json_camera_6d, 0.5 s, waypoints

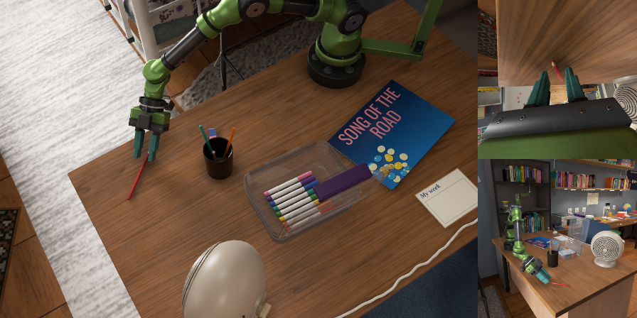R -251 -12 1359, -18 95 23, 96 22 -16, 30. Camera 1172, -2 -52 -85
{"arm": {"position": [-0.251, -0.012, 1.359], "rotation": [0.208, -0.196, 0.958, 0.961, 0.224, -0.162], "gripper": 0.030}}

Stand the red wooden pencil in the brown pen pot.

{"arm": {"position": [-0.251, -0.009, 1.364], "rotation": [0.210, -0.196, 0.958, 0.960, 0.226, -0.165], "gripper": 0.000}}
